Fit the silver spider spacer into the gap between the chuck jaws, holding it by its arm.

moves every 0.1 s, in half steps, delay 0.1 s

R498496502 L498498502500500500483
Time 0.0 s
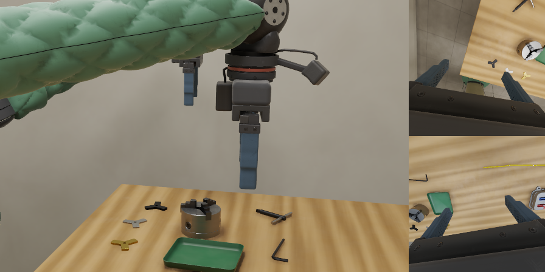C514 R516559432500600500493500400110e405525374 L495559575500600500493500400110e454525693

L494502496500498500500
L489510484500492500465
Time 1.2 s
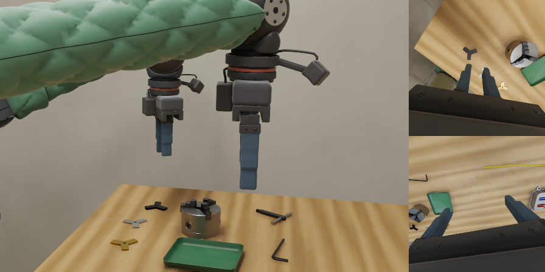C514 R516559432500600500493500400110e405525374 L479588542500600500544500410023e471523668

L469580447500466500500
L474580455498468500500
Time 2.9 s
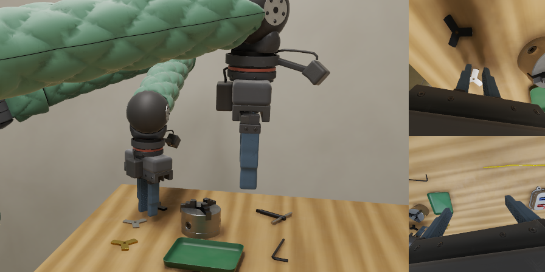C514 R516559432500600500493500400110e405525374 L474613532500600500565500424023e479530655

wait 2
L498498502500498500500
L498500502
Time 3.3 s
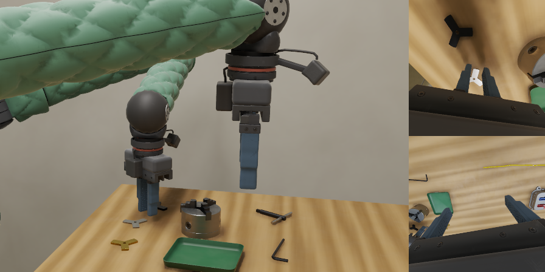C514 R516559432500600500493500400110e405525374 L474613532500600500565500424023e479530655

L498504502
L498508502
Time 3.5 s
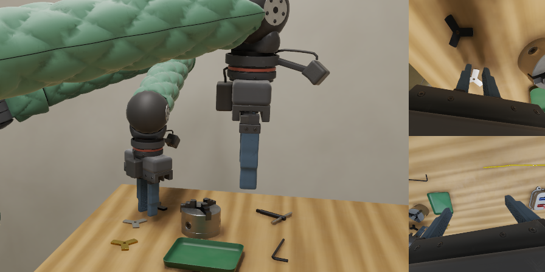C514 R516559432500600500493500400110e405525374 L474613532500600500565500424023e479530655

L498510502
L498510502e506510494
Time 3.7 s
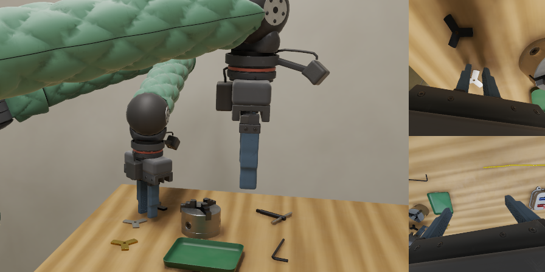C514 R516559432500600500493500400110e405525374 L474615532500600500565500424023e479531655

L498508502e504504494
L498506500e506508496
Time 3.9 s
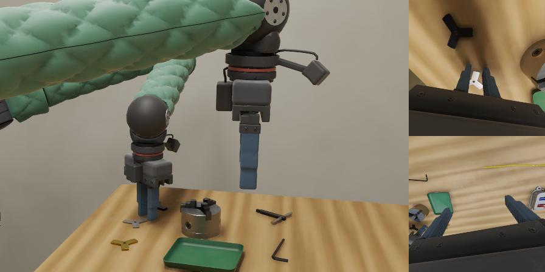C514 R516559432500600500493500400110e405525374 L474616532500600500565500424023e479531655

L498506500e506510496
L500504502e506512498
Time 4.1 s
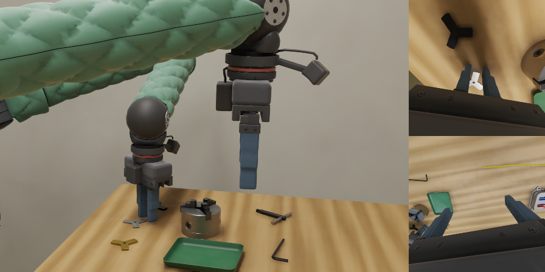C514 R516559432500600500493500400110e405525374 L473616532500600500565500424023e480531654

L500502502
L498498502
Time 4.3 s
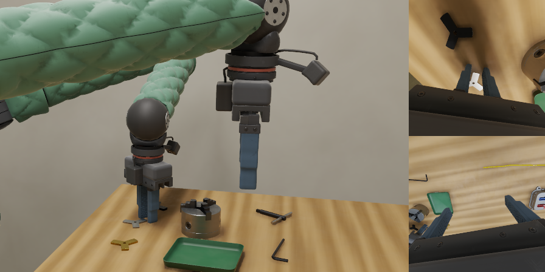C514 R516559432500600500493500400110e405525374 L474617532500600500565500424023e480531654

hold
hold
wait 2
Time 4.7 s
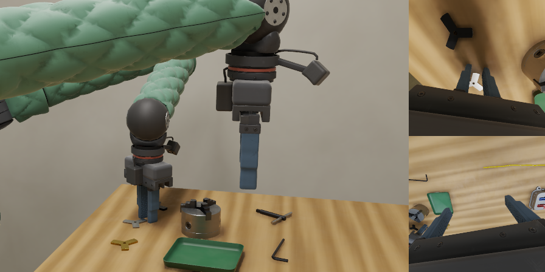C514 R516559432500600500493500400110e405525374 L474617532500600500565500424023e480531654

hold
L498498502498498500485
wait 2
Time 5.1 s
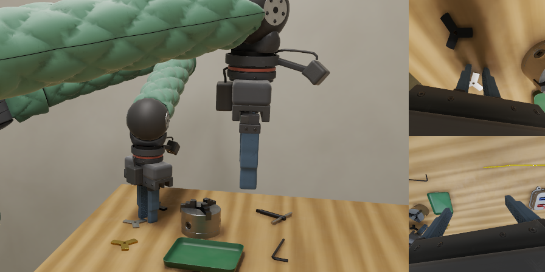C514 R516559432500600500493500400110e405525374 L474617532500600500566500425014e480531655

hold
L498496500
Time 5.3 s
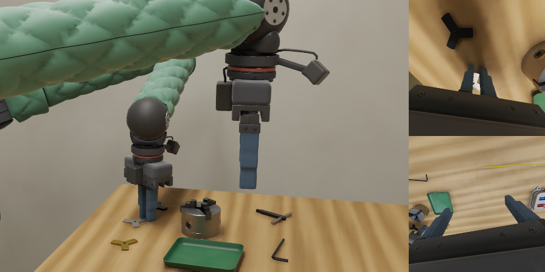C514 R516559432500600500493500400110e405525374 L474617532500600500566500425014e480531655

L500482500500502498500
L502470500500506498500
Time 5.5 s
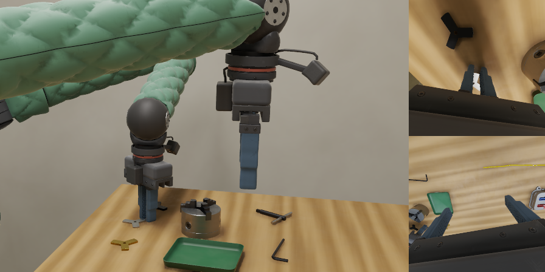C514 R516559432500600500493500400110e405525374 L474616532500600500566500425014e479531655

L504460500500514500500
L508456498500522500500
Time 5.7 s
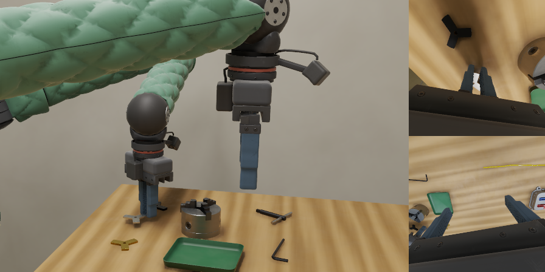C514 R516559432500600500493500400110e405525374 L474612532500600500562500422014e479530655

L518448493500530500500
L527444489500534500500e502492490
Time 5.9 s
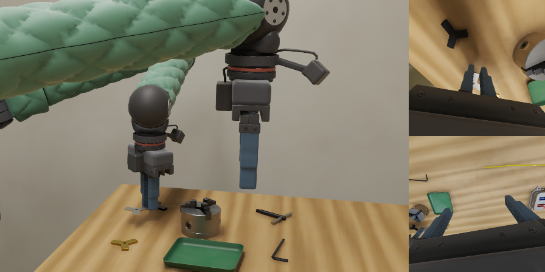C514 R516559432500600500493500400110e405525374 L476607531500600500554500416014e478528655

L537444484500538500500e503494486
L545450482500540500500e507500482
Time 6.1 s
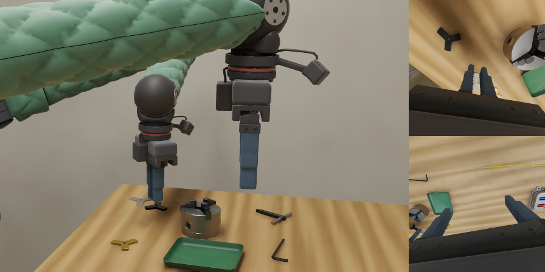C514 R516559432500600500493500400110e405525374 L480601529500600500542500409014e478527654

L551458480500540500500
L557464479500538500500
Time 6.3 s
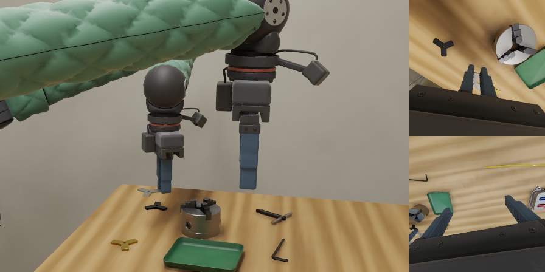C514 R516559432500600500493500400110e405525374 L485597527500600500529500404014e479527653

L559472477500538498500
L561478475500540498500
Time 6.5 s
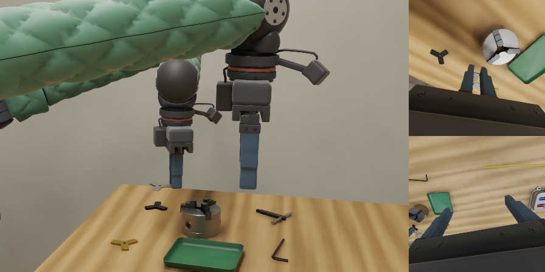C514 R516559432500600500493500400110e405525374 L492594524500600500515500401014e480528650

L559486475500540498500e518518463
L559492477498536500500e516518465
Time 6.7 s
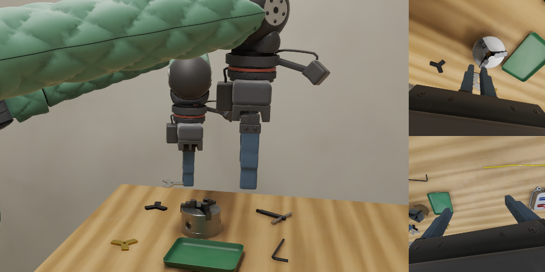C514 R516559432500600500493500400110e405525374 L498593522500600500500500400014e482529647

L553496479498528500500e516522467
L545504484500522498500
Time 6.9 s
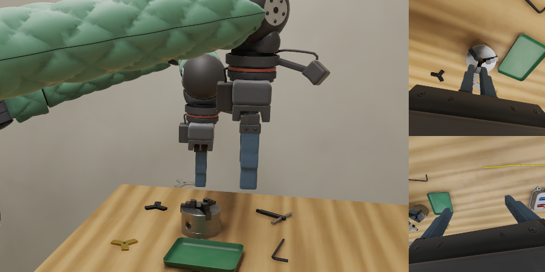C514 R516559432500600500493500400110e405525374 L504593519499600500490499401014e483531644

L535512488500512498500
L526518493
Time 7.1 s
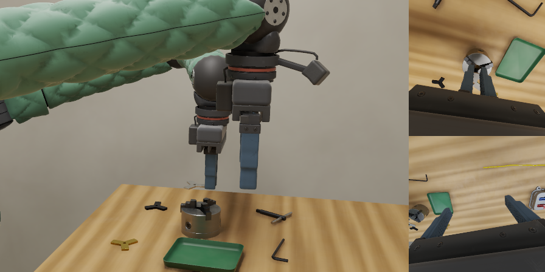C514 R516559432500600500493500400110e405525374 L508594518500600500484500401014e484532642

L512516495
L502512500
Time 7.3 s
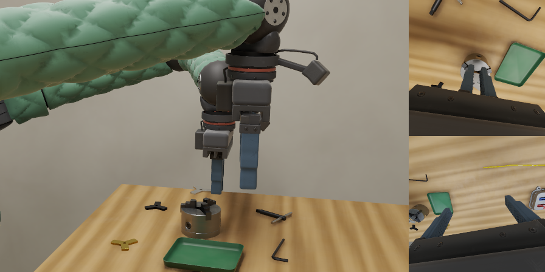C514 R516559432500600500493500400110e405525374 L510596517500600500485500401014e485534641

L498510502
L496508502
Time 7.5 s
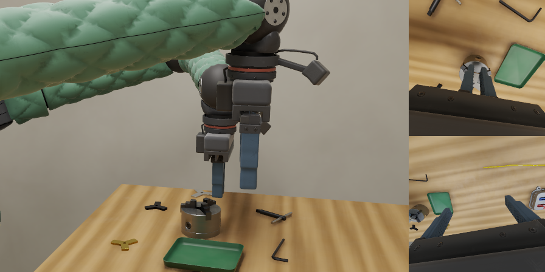C514 R516559432500600500493500400110e405525374 L510598517500600500485500401014e485535641

L496504502
L498502502
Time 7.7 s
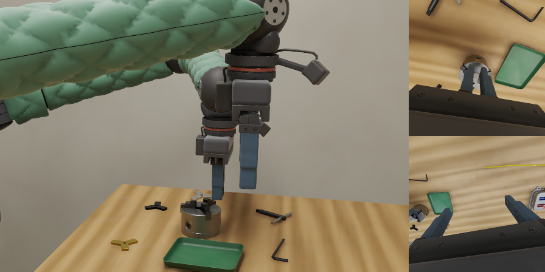C514 R516559432500600500493500400110e405525374 L510598517500600500485500401014e485535641

hold
hold
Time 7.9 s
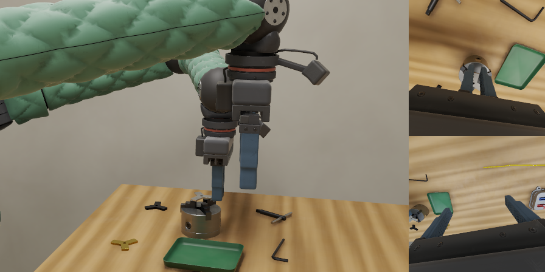C514 R516559432500600500493500400110e405525374 L510599517500600500485500401014e485535641

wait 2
L496498498
L496500496
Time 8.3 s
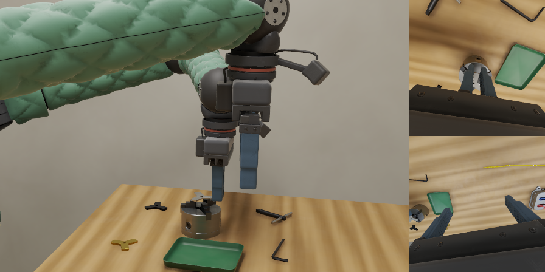C514 R516559432500600500493500400110e405525374 L510599517500600500485500401014e485535641

L498502498
L498504502
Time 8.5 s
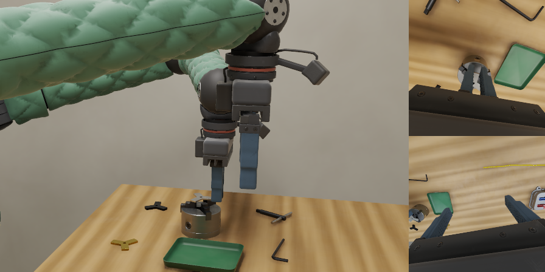C514 R516559432500600500493500400110e405525374 L510599516500600500485500401014e485535641

L498504502
L498504502
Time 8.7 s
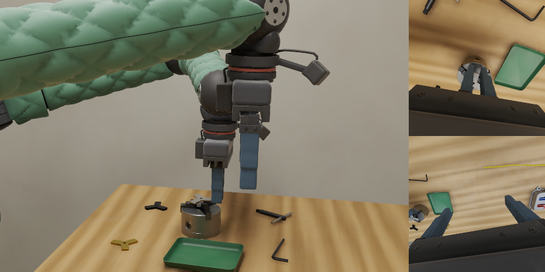C514 R516559432500600500493500400110e405525374 L510600516500600500485500401014e485536641

L498506502
L498508502
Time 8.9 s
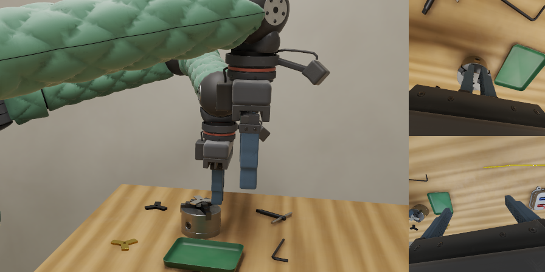C514 R516559432500600500493500400110e405525374 L510601516500600500485500401014e485536641

L498508502
L498508502
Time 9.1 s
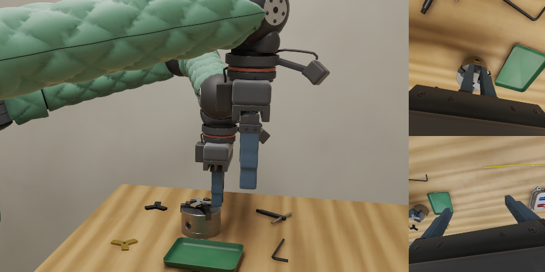C514 R516559432500600500493500400110e405525374 L510602516500600500485500401014e486537641

L498506502
L498506502
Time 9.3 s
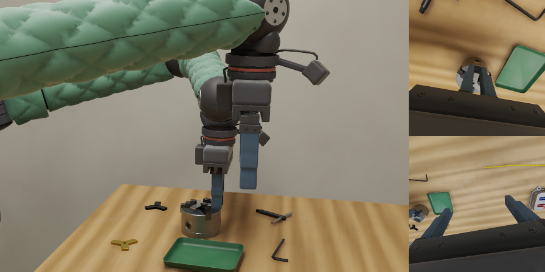C514 R516559432500600500493500400110e405525374 L510603516500600500485500401014e486538641

L498504502
L498502502
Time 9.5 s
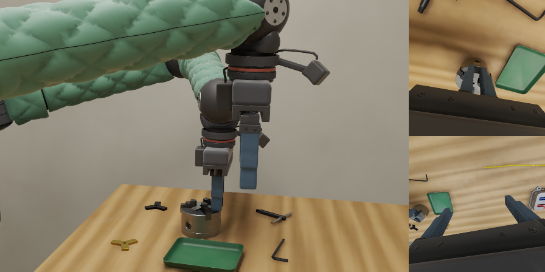C514 R516559432500600500493500400110e405525374 L510604516500600500485500401014e486538641

L498500502
L498496502
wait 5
L498498502500500500510
L498498502500500500504
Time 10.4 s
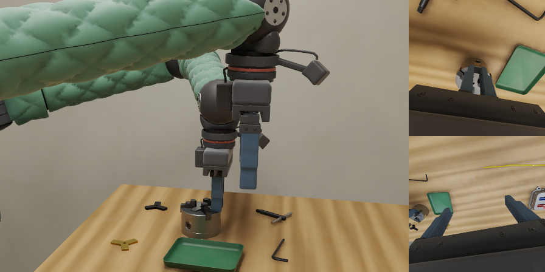C514 R516559432500600500493500400110e405525374 L510604516500600500485500401014e486538641

L498492502
L498478502
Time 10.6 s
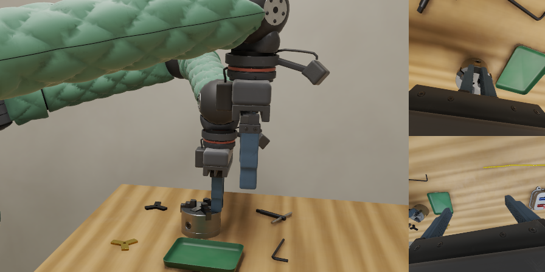C514 R516559432500600500493500400110e405525374 L510604516500600500485500401024e486538641

L496460502
L492434502
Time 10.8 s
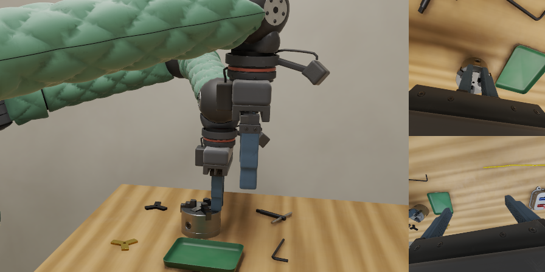C514 R516559432500600500493500400110e405525374 L510602516500600500485500401018e486537641

L482420505500500500540
L466416506500500500540e488460499
